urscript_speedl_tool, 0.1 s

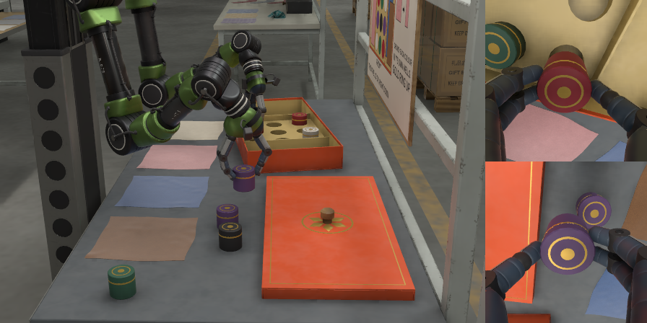R -6 543 1435, 0 100 0, -98 0 -22, 44, tips 0 -30 145, 12 30 146, -12 31 146. L 30 575 1973, 0 100 0, 36 0 -93, 44, tips 0 30 145, 12 -31 146, -12 -31 146. Base. Camera 1480, -1 34 94, 100 2 0

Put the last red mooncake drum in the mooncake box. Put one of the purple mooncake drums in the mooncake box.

speedl(in_tool([0.000, 0.000, 0.000, 0.00, 0.00, 0.00]), a=5) # right
rq_move(196) # right
set_thumb([0.000, 0.000, 0.000]) # right
set_index([0.000, 0.000, 0.000]) # right
set_middle([0.000, 0.000, 0.000]) # right
speedl(in_tool([-0.003, 0.003, 0.050, 0.00, 0.00, 0.00]), a=5) # left
rq_move(196) # left
set_thumb([0.000, 0.000, 0.000]) # left
set_index([0.000, 0.000, 0.000]) # left
set_middle([0.000, 0.000, 0.000]) # left
set_base([0.000, 0.000, 0.00])
